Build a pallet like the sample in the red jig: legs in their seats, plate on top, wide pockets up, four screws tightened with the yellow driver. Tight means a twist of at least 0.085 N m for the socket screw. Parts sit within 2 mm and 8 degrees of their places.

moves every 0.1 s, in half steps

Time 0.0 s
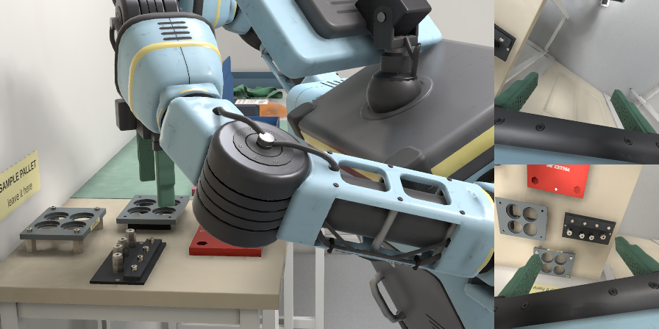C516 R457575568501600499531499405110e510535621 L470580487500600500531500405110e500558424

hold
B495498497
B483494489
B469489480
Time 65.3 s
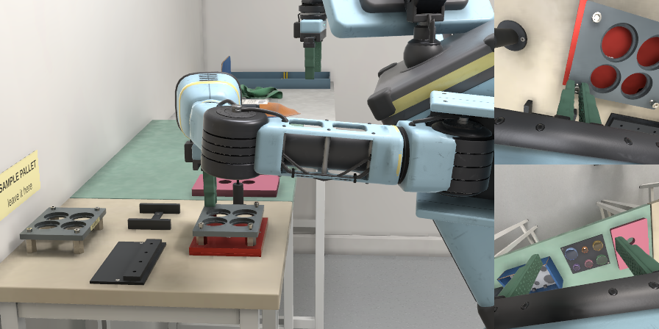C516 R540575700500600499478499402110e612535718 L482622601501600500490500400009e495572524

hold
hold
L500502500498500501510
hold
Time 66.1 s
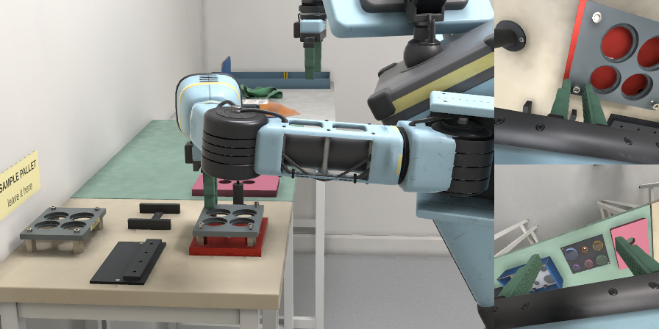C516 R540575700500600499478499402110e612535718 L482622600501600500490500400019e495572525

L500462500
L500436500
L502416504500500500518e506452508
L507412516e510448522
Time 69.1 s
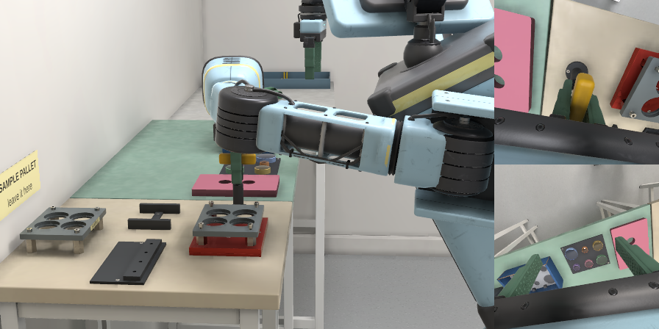C516 R540575700500600499478499402110e612535718 L495617628501600500489500401015e499568551

L500434500500488500500e508458503
L500418496500474500500
L488428473500454500500
L475454445500436500500
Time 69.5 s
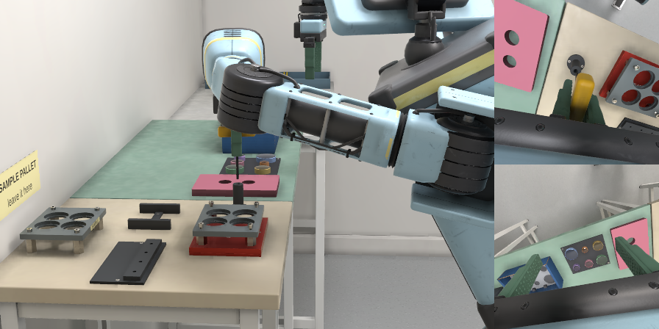C516 R540575700500600499478499402110e612535718 L494602625500600500509500400015e501559549

L464476426500428500500
L459492415499428498500e487486423
L459502413499428498500e490492419
L462506421500432500500
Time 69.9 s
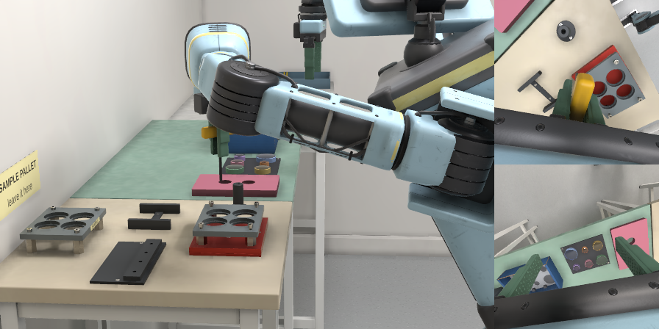C516 R540575700500600499478499402110e612535718 L486600608501600501559500419015e498557533

L475520445500446500500
L488530474497462499500
L496524495497480499500
L498508501
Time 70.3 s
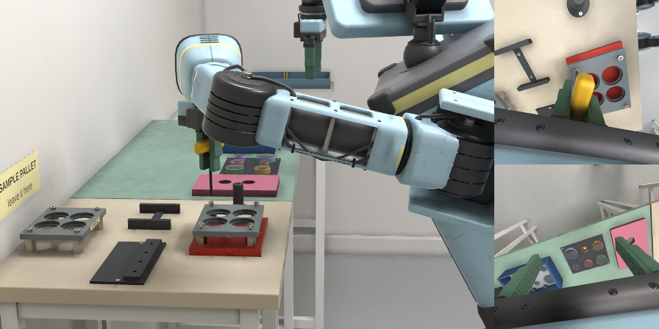C516 R540575700500600499478499402110e612535718 L482604601501600500581499441015e497559526

hold
hold
L500504500501528502500
L500508500501556502500
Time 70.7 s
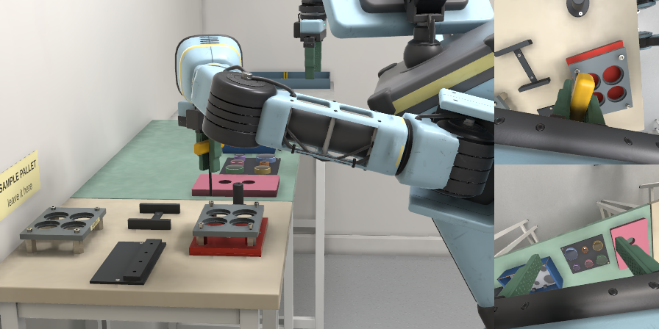C516 R540575700500600499478499402110e612535718 L482605600501600500579499439015e497560525

L502510499500568500500e497510499
L502510499500564500500e498508496
L500512500500538500500e498510496
L500512500500520500500e498510496
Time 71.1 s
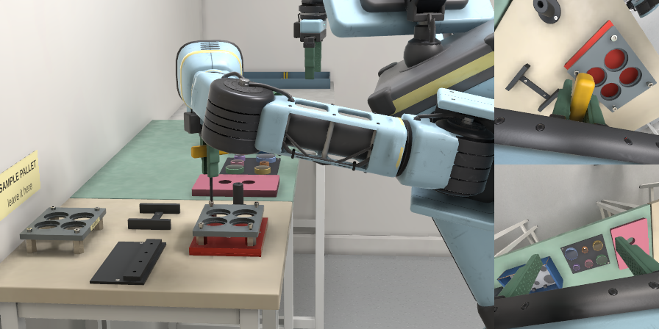C516 R540575700500600499478499402110e612535718 L482607600500600500542500409015e496562525

L500508500500550500500e498510496
L500502500500592500500e498508501
L502502499499612498500
L502502499500616500500
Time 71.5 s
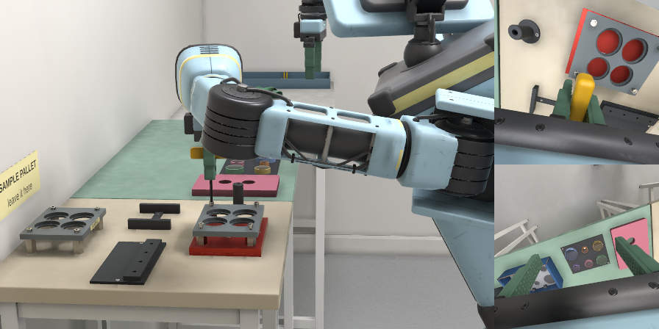C516 R540575700500600499478499402110e612535718 L482608600501600501486501401015e496564525

L500502500500616500500e499508498
L499502498500616500500
L501502497500616500500
L501502497498616501500e499508503
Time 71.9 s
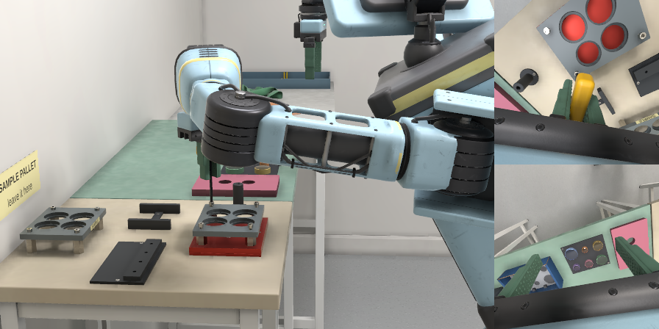C516 R540575700500600499478499402110e612535718 L482608600501600501415502447015e495567525

L499502498498616501500
L499502498498618501500
L499502498500618500500e499506503
L499502498500616500500
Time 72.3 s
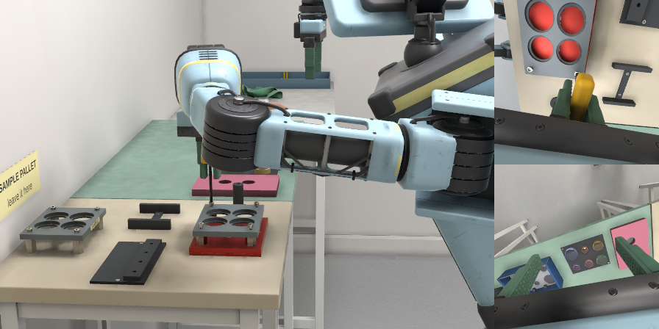C516 R540575700500600499478499402110e612535718 L483608600501600501405501532015e495568525

L499502498498616501500
L500502500498616501500e500504504
L500502500500616500500
L499502498500616500500
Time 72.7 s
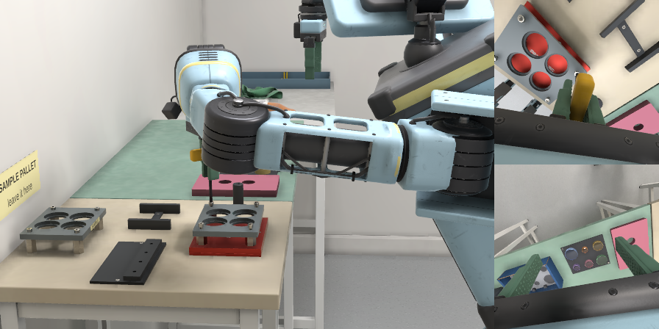C516 R540575700500600499478499402110e612535718 L482608600501600500464500593015e495569526

L499502498500616500500e500502500
L500502500500616500500
L498502501501618502500
L498502501501618502500
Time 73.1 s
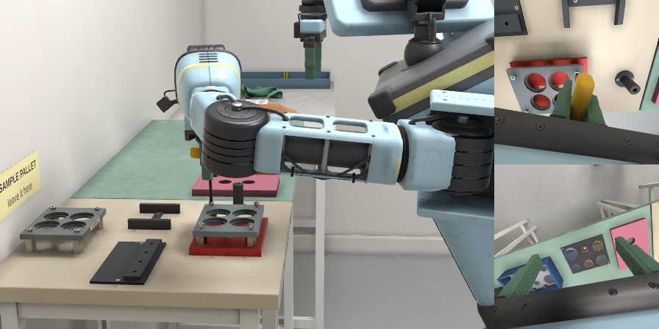C516 R540575700500600499478499402110e612535718 L482608600501600500538500592015e495571526

L500502500500616500500e500500500
L500502500500608500500
L499494498500562500500
L500488500500506500500e503474497
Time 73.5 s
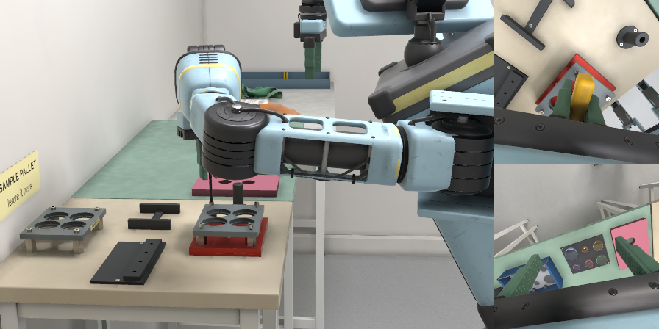C516 R540575700500600499478499402110e612535718 L482608600501600500594499535015e495571526

L500488500500448500500e506442493
L500492500500404500500e508450494
L500496500500384500500e505476496
L500498500500382500500
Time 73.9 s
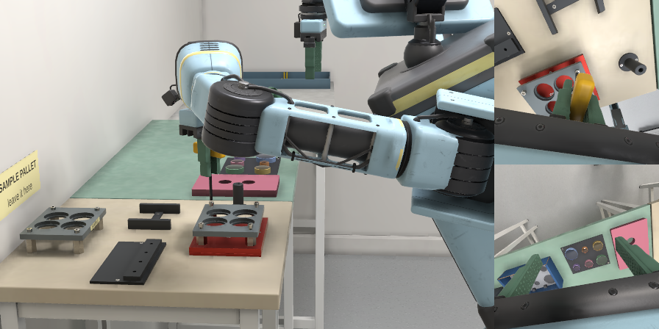C516 R540575700500600499478499402110e612535718 L482606600501600500557500582015e496562525

L500500500500382500500e503488497
L500500500500382500500
L500498500498382501500e503484503
L500498500499382498500
